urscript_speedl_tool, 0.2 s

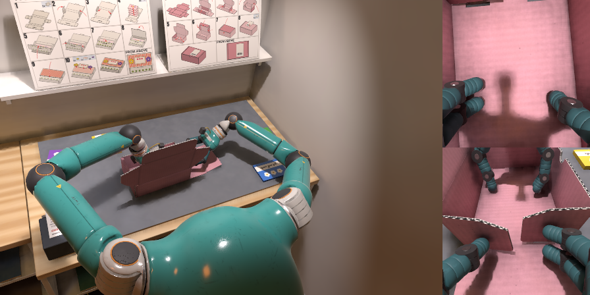R -11 972 933, -72 57 -41, -50 -1 87, 56, tips 0 -38 145, 12 36 147, -12 36 147. L -134 993 862, 30 94 18, 39 5 -92, 70, tips 0 44 145, 12 -43 147, -12 -43 146. Base. Camera 1024, 9 69 72, 99 -13 0

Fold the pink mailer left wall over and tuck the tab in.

speedl(in_tool([0.032, 0.000, 0.045, 0.01, 0.01, -0.03]), a=5) # right
rq_move(160) # right
set_thumb([0.000, 0.008, 0.000]) # right
set_index([0.000, -0.012, 0.000]) # right
set_middle([0.000, -0.013, 0.000]) # right
speedl(in_tool([0.001, 0.001, 0.003, 0.00, 0.00, 0.00]), a=5) # left
rq_move(112) # left
set_thumb([0.000, 0.000, 0.000]) # left
set_index([0.000, 0.000, 0.000]) # left
set_middle([0.000, 0.000, 0.000]) # left
set_base([0.000, 0.000, 0.00])
